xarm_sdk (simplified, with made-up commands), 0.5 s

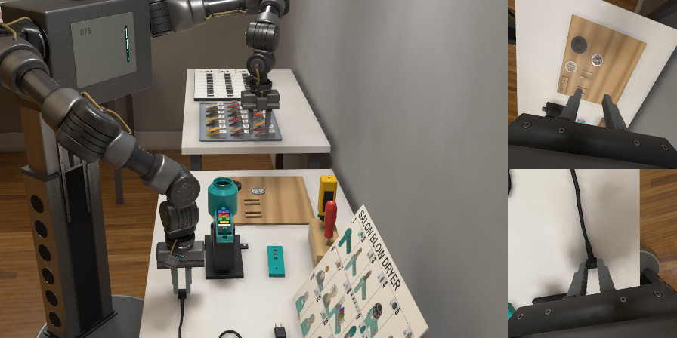R 532 -181 29, 0 0 -100, -76 -64 0, 19. L 405 343 251, 0 0 -100, 74 67 0, 38. Base. Camera 1305 -1054 900, -50 76 -43, 83 56 2
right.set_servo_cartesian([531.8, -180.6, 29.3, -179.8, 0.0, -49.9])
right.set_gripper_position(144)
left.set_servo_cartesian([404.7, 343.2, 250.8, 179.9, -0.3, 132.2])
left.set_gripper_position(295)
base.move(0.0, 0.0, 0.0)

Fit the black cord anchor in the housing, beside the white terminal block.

right.set_servo_cartesian([536.5, -170.3, 123.2, -179.8, 0.0, -49.9])
right.set_gripper_position(0)
left.set_servo_cartesian([404.7, 343.1, 250.8, 179.9, -0.3, 132.2])
base.move(0.1, 0.0, 0.0)
